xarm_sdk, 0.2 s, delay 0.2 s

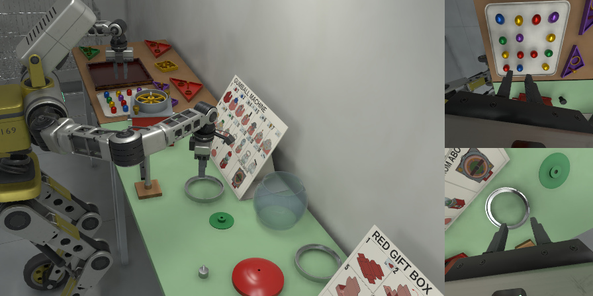R 495 -334 117, 0 0 -100, -44 -90 0, 48. L 379 363 157, 0 0 -100, 97 -26 0, 26. Base. Camera 29 -1518 1024, 34 77 -54, 92 -38 5
right.set_servo_cartesian([494.8, -333.7, 116.9, -179.8, 0.2, -26.4])
right.set_gripper_position(369)
left.set_servo_cartesian([379.1, 363.1, 156.9, 179.9, 0.2, 75.2])
left.set_gripper_position(202)
base.move(0.0, 0.0, 0.0)

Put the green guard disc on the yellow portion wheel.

right.set_servo_cartesian([507.7, -425.8, 86.4, -179.8, -0.1, -29.2])
left.set_servo_cartesian([379.1, 363.1, 156.8, 179.9, 0.1, 75.2])
base.move(0.1, 0.0, 0.0)
